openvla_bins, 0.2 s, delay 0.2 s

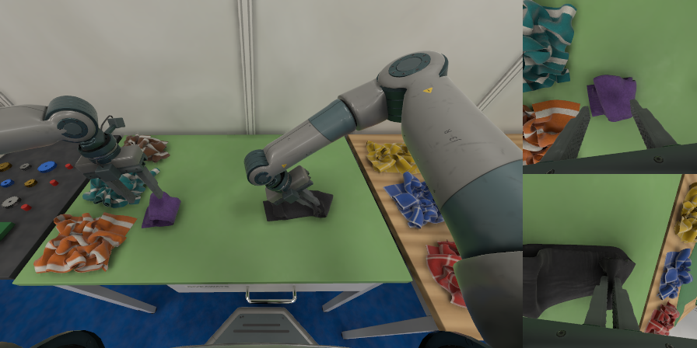R 170 94 632, 67 42 61, 73 -52 -44, 9. L -341 63 566, 8 65 75, 99 -16 4, 70. Base. Head 0 48. Camera 1370, 0 -67 -75

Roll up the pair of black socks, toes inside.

128 128 128 130 129 128 9 128 128 128 128 128 128 139 128 128 128 128 128
